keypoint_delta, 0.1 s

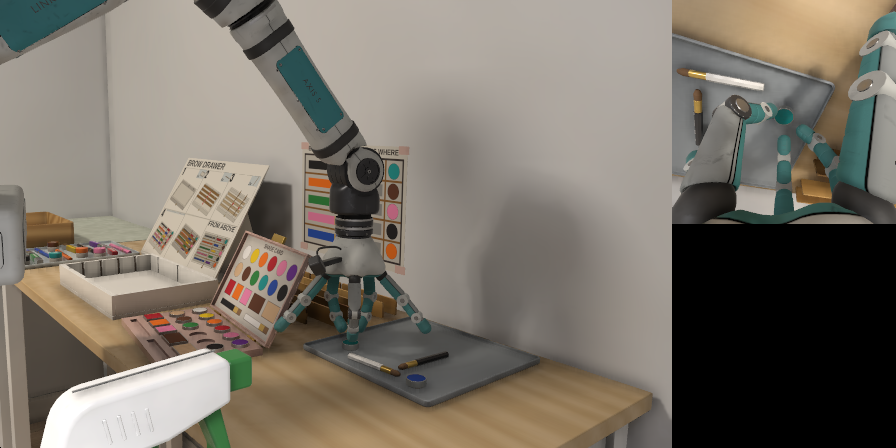R 30 309 944, 0 100 0, -3 0 100, 34, tips 0 -27 146, 112 -36 130, 14 20 147, -14 19 146, -111 -37 130. Base. Camera 347, 0 15 99, 100 -2 0

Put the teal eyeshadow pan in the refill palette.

R500500500t500501500i501500499m500501500r500501500l498500498 B500500500
